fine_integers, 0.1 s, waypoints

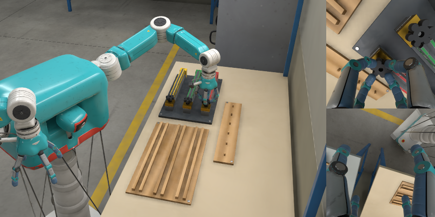R 375 -294 1145, 0 0 -100, 0 100 0, 126, tips 0 -73 123, 72 0 123, 0 72 123, -72 0 123. L 376 558 947, -1 1 -100, -91 -41 0, 27, tips 0 19 120, 18 0 123, 0 -22 121, -19 0 122. Base. Camera 1140 -657 1871, -53 63 -56, 77 64 0
37463,-29428,114466,1,31412,-77,12610,0,-7256,12322,7238,0,12328,0,7238,12328,-7238,0,12328,37569,55802,94662,-26380,17041,166,2749,0,1890,12001,1823,0,12254,0,-2199,12141,-1928,0,12244,0,0,0

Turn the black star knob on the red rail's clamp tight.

37512,-29392,114459,-6,31426,0,12610,0,-7253,12323,7235,0,12329,0,7235,12329,-7235,0,12329,37510,55874,94568,-23786,20577,274,1199,0,-226,10699,-1711,0,9464,0,1221,9788,1565,0,9537,66,10,-11
